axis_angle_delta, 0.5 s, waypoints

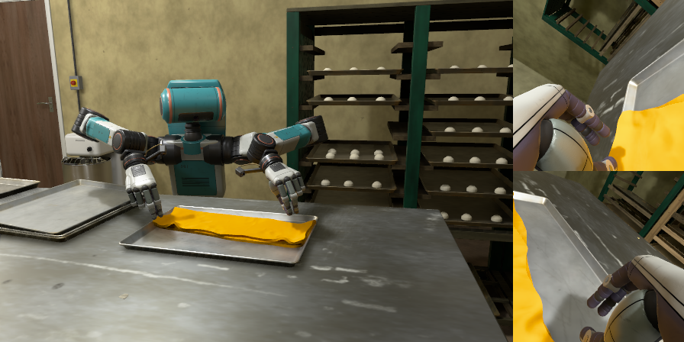R 718 32 65, 2 22 -97, 92 38 10, 21, tips 15 30 122, 24 66 123, 6 66 123, -9 32 78, -18 32 71. L 712 392 73, 27 36 -89, -88 -29 -38, 22, tips 15 -29 122, 24 -66 123, 6 -66 123, -9 -31 78, -18 -32 70. Camera 1801 401 424, -97 -9 -22, -8 100 -2

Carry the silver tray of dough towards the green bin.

right position: 4.0 -4.1 0.5; rotation: -0.04 -0.67 0.74 32.5; gripper: 2.1; thumb: 0.0 0.0 0.0; index: 0.0 0.0 0.0; middle: 0.0 0.0 0.0; ring: 0.0 0.0 0.0; little: 0.0 0.0 0.1
left position: -11.2 3.7 -0.5; rotation: -0.12 0.19 -0.97 2.8; gripper: 2.2; thumb: 0.0 0.0 0.0; index: 0.0 0.0 0.0; middle: 0.0 0.0 0.0; ring: 0.0 0.0 -0.1; little: 0.0 -0.1 0.0
